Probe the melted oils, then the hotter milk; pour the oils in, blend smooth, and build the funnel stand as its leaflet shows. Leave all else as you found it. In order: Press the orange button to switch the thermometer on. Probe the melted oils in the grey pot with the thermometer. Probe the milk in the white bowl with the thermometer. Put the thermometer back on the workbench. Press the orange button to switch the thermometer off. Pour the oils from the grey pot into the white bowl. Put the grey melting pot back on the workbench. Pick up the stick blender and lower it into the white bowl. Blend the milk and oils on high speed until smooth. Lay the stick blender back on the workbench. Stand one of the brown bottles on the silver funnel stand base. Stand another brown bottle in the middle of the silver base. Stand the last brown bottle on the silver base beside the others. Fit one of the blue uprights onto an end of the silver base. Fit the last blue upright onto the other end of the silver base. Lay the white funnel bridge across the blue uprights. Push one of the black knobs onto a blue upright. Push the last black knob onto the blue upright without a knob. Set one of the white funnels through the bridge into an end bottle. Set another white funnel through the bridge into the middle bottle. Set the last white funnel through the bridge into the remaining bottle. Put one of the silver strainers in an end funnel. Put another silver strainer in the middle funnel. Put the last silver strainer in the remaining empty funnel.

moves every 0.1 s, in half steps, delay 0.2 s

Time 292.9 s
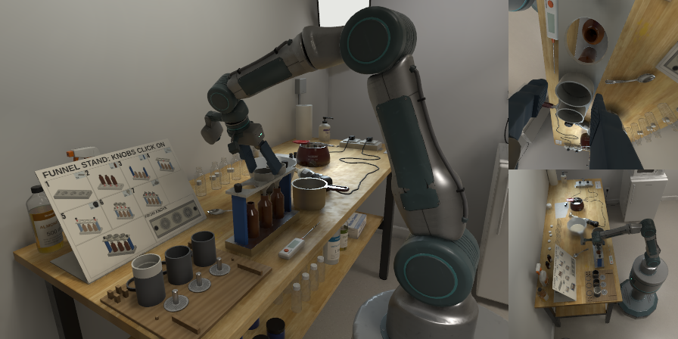C517 R495570491524589539417498556070e553491409

R425518410487500507500
R426520409486500509500
R425522407486500509500
R424522409486500509500
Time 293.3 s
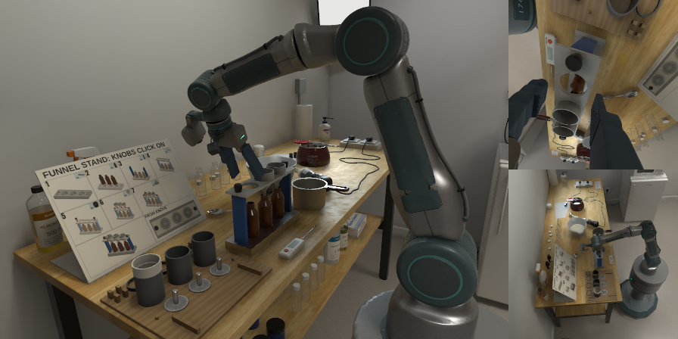C517 R482571475520593532417498556070e549491406

R424522409486500509503
R425520410484500511500
R426520409484500511500
R425520410484500511500
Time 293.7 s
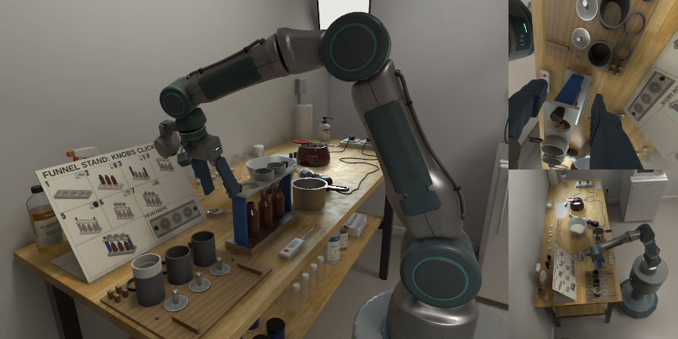C517 R465576456514596523417499556070e541494404

R424520409486500509500
R424520409486500509500
R424520409484500511500
R426520413484500511500
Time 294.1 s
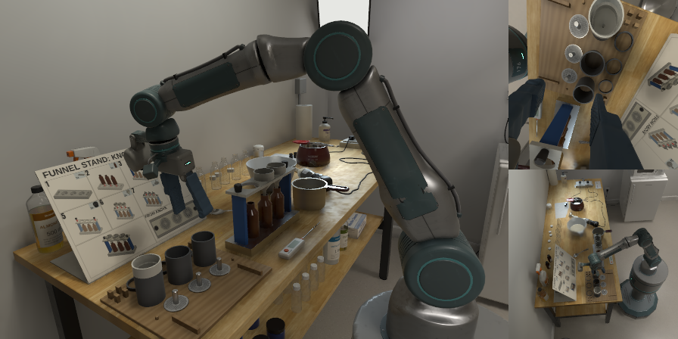C517 R449580437508599513418499557073e533497402

R431522419487500510500
R451530442491500508500
R476536469494500505500
R493526490
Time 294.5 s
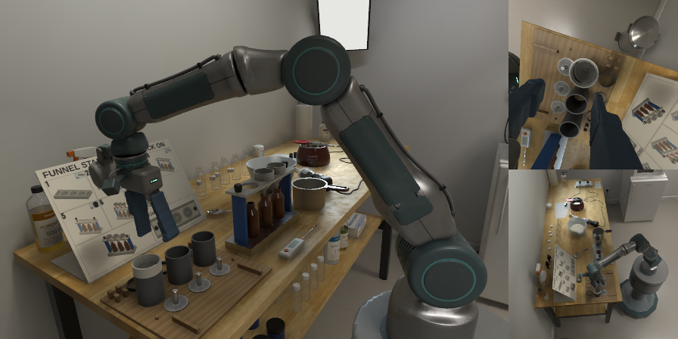C517 R433585419502600504418500557073e523502399

R501512498
hold
hold
hold
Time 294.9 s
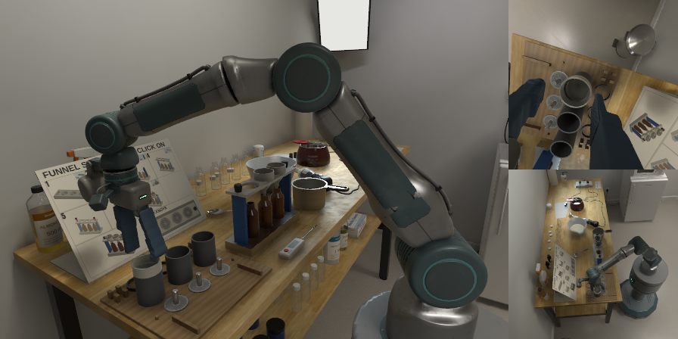C517 R430591415501600501418500557073e521504398

hold
hold
R503496502
hold
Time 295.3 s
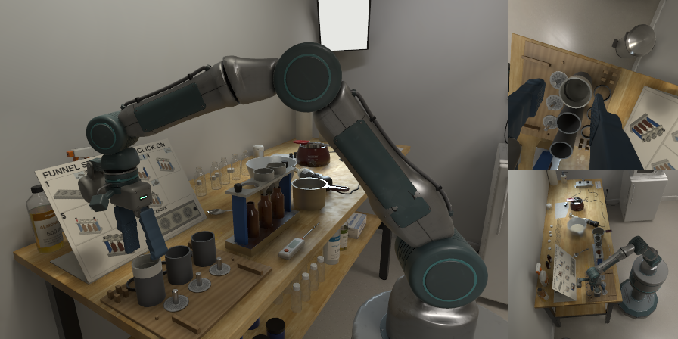C517 R430591415500600501418500557073e521504398

R503498502
R503498502
hold
R504500501
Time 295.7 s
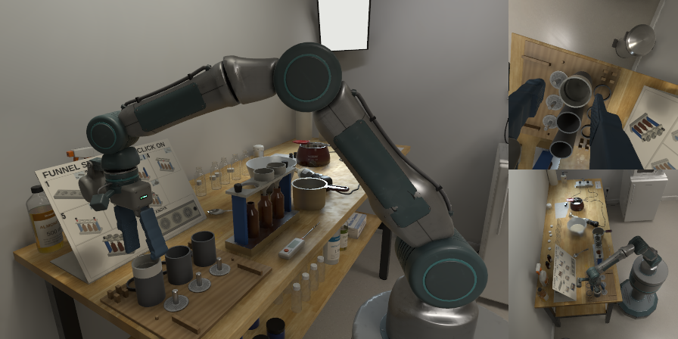C517 R430591415500600501418500557073e521504398

R503518500
R503536500499500502496
R506540499
R510530497
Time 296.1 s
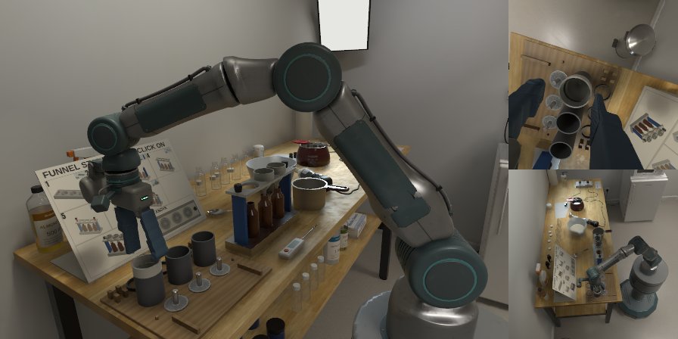C517 R430592415500600501418500557073e520504398

R507514498
hold
hold
R503496500499500502460
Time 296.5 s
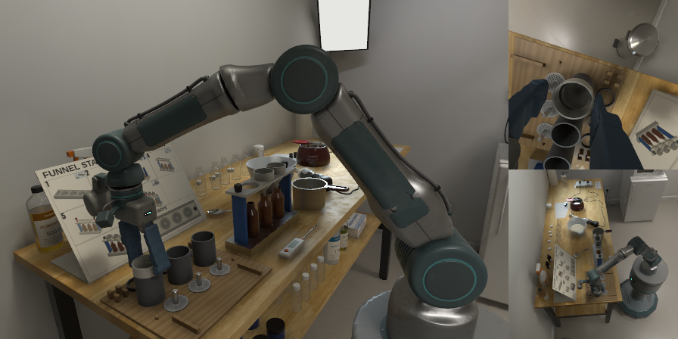C517 R430600415500600501418500557069e520505399

R503496500499500502460
R504496501500500500460
R503498500500500500490
R503498500500500500490
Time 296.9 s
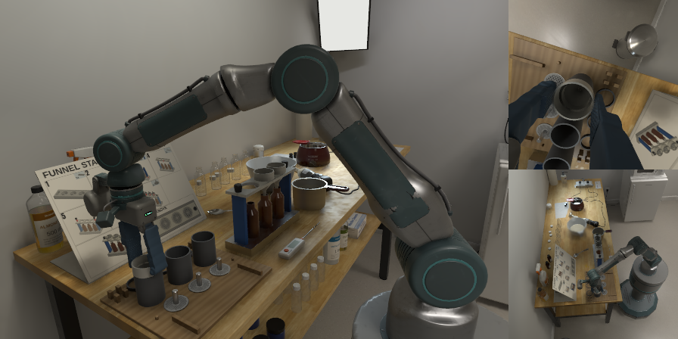C517 R430599414499600500418499557059e520505399

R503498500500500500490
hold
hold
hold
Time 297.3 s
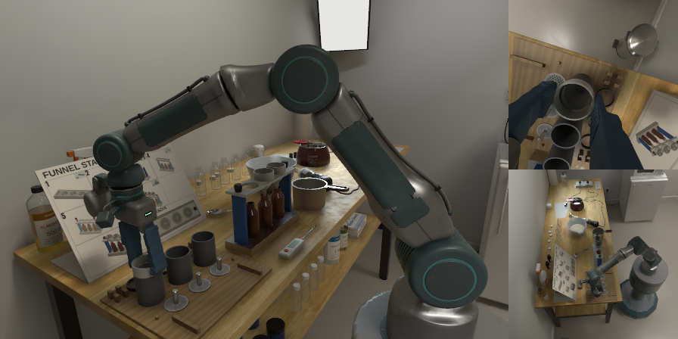C517 R430600414500600500418499557059e520505399

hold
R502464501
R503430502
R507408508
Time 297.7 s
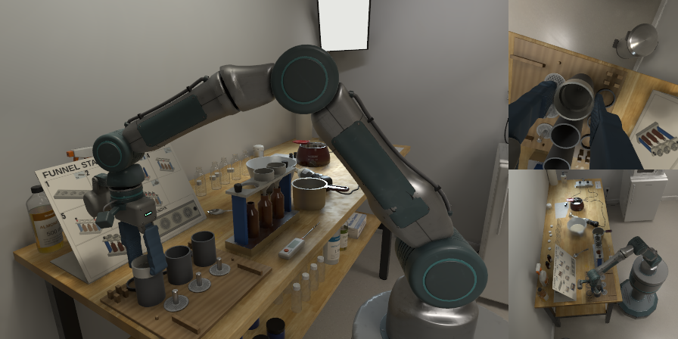C517 R430600414500600500418500557059e520505399

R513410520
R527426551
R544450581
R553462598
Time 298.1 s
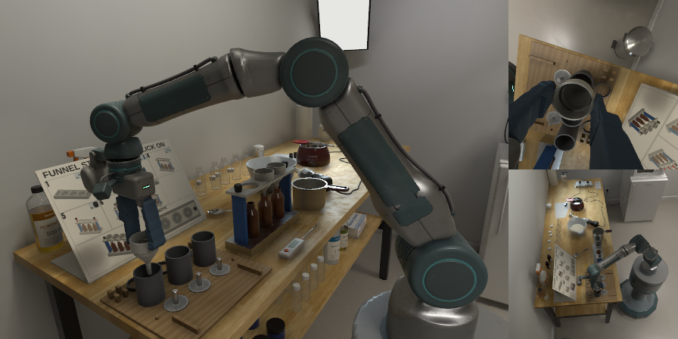C517 R431583416499600500418499557060e524502399

R555464600
R553462598
R553462598
R552462600
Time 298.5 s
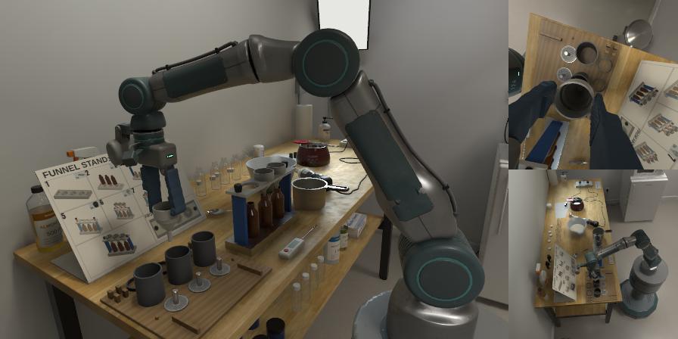C517 R441574434499600500418499557059e531499404

R552464600
R553464598
R557464594
R569464581
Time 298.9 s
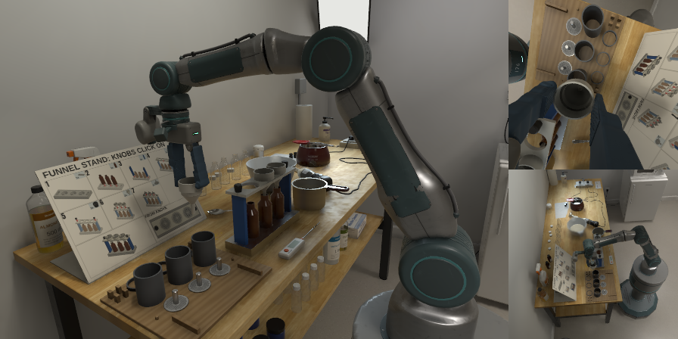C517 R452567455499600500418499557059e536497411

R584464564
R600464541
R605474520
R592508505
